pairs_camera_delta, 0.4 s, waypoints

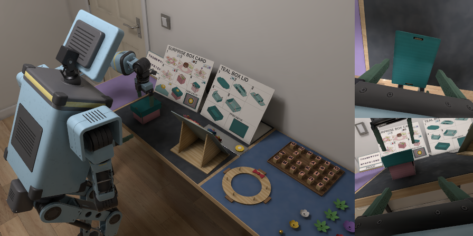R -279 68 1707, 77 -36 52, 63 47 -62, 110. L -174 -100 1750, 3 78 62, 61 48 -63, 110. Base. Camera 1917, -3 -79 -62

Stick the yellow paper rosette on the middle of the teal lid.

R: position x=+69 y=+95 z=-49 rotation rx=+3.2 ry=+5.1 rz=-1.3 | L: position x=+13 y=-80 z=-95 rotation rx=+0.9 ry=+22.3 rz=+17.8
